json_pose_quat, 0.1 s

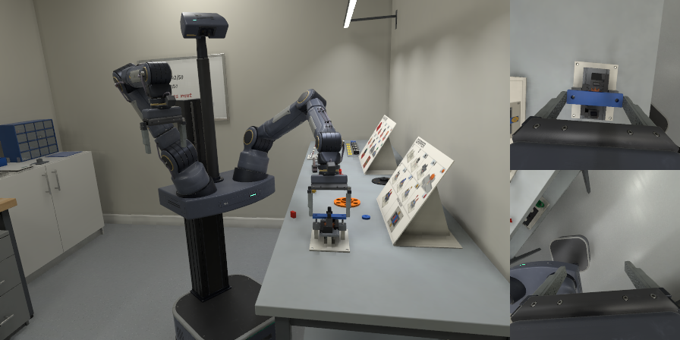R 269 -344 328, 0 0 -100, 0 -100 0, 110. L 626 14 93, 16 -21 -96, -78 -62 0, 103. Base. Camera 1302 -805 511, -76 60 -25, 63 78 -6
{"right": {"position": [0.269, -0.344, 0.328], "rotation": [0.001, -1.000, 0.000, 0.001], "gripper": 0.110}, "left": {"position": [0.626, 0.014, 0.093], "rotation": [0.057, 0.893, -0.430, 0.120], "gripper": 0.103}, "base": [0.000, 0.000, 0.000]}

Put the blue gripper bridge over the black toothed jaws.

{"right": {"position": [0.270, -0.344, 0.328], "rotation": [0.000, -1.000, 0.000, 0.001]}, "left": {"position": [0.626, 0.014, 0.088], "rotation": [0.060, 0.892, -0.431, 0.120], "gripper": 0.093}}
